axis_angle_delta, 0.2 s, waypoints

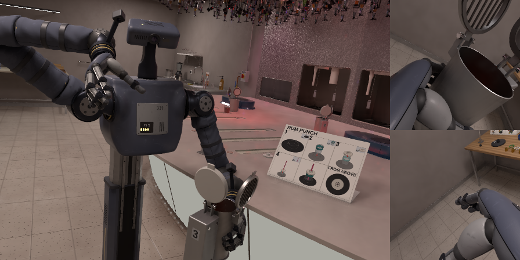R 449 -236 487, 70 43 -56, 48 -87 -7, 96, tips 15 -12 123, 21 106 124, 4 106 125, -13 107 122, -28 104 102. L 536 7 125, 15 -94 -30, -99 -16 1, 79, tips 15 7 123, 20 -86 125, 4 -88 126, -13 -89 122, -28 -87 109. Base. Camera 1121 -493 584, -80 55 -23, 54 84 10

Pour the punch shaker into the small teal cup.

right position: -0.2 0.0 0.1; rotation: -0.06 -1.00 -0.07 0.1
left position: -0.1 0.0 0.2; rotation: -0.53 -0.83 0.16 0.2; gripper: 6.4; thumb: -0.2 -2.6 0.1; index: 0.0 2.7 -0.4; middle: 0.1 1.4 -0.2; ring: 0.1 0.7 0.0; little: 0.2 0.5 0.1
base: -11.2 -0.1 0.9
